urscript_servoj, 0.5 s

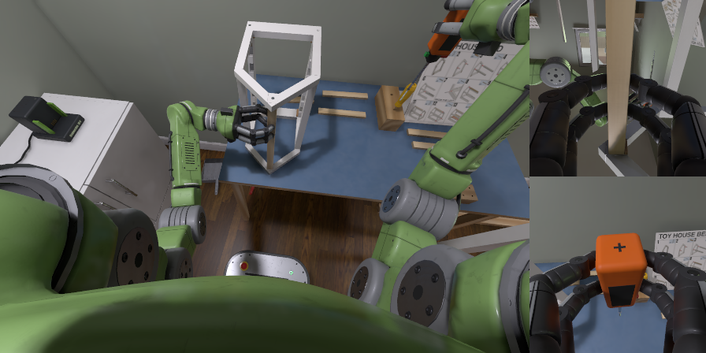R joints 21 3 80 72 55 -116 121, 622 -329 479, 88 -4 -47, -4 -100 1, 34, tips 19 -24 144, 18 27 146, -18 28 146, -18 -22 144. L joints 13 -5 38 74 141 -130 -115, 479 41 255, -1 -100 0, 100 -1 0, 15, tips 19 15 145, 18 -15 145, -18 -15 145, -18 15 145. Torso joints 661. Base. Camera 95 7 727, 43 6 -90, 13 -99 0
servoj([0.3644, 0.0574, 1.3979, 1.2583, 0.9594, -2.0248, 2.1042]) # right
rq_move(185) # right
set_thumb([0.019, -0.024, 0.144]) # right
set_index([0.018, 0.027, 0.146]) # right
set_middle([-0.018, 0.028, 0.146]) # right
set_ring([-0.018, -0.022, 0.144]) # right
servoj([0.2334, -0.0803, 0.6603, 1.2975, 2.4630, -2.2669, -2.0134]) # left
rq_move(226) # left
set_thumb([0.019, 0.015, 0.145]) # left
set_index([0.018, -0.015, 0.145]) # left
set_middle([-0.018, -0.015, 0.145]) # left
set_ring([-0.018, 0.015, 0.145]) # left
set_torso([0.661])
set_base([0.000, 0.000, 0.0000])

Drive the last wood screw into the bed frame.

servoj([0.1726, 0.4042, 1.3671, 0.9422, 1.0028, -2.0190, 2.0813]) # right
rq_move(215) # right
set_thumb([0.019, 0.013, 0.124]) # right
set_index([0.018, -0.027, 0.111]) # right
set_middle([-0.018, -0.026, 0.111]) # right
set_ring([-0.018, 0.027, 0.109]) # right
servoj([0.2340, -0.0791, 0.6607, 1.2958, 2.4680, -2.2719, -2.0078]) # left
rq_move(255) # left
set_thumb([0.019, -0.019, 0.123]) # left
set_index([0.019, 0.035, 0.103]) # left
set_middle([-0.017, 0.035, 0.101]) # left
set_ring([-0.017, -0.033, 0.109]) # left
set_base([0.000, 0.000, -0.0001])
